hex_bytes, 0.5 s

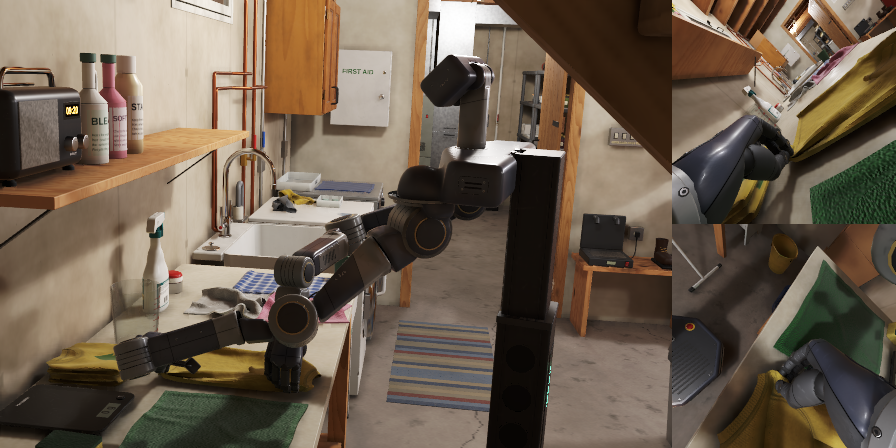R -60 645 1453, 6 93 37, -15 38 -91, 0, tips 15 44 122, 19 60 125, 4 58 125, -13 55 122, -28 56 109. L -350 644 1488, -11 83 55, -6 54 -84, 0, tips 16 -53 119, 23 -55 125, 5 -52 123, -12 -52 122, -27 -54 109. Base. Camera 673, 1 20 98, 100 -4 0

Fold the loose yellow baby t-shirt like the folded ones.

8057FD80D800800800AA57DE62287C80E9228357FE8CD81A7FF8917F37FF8A1801800800800800800800AC27D89DA87B80E6C38377F57268248007517FF80274F804800800800
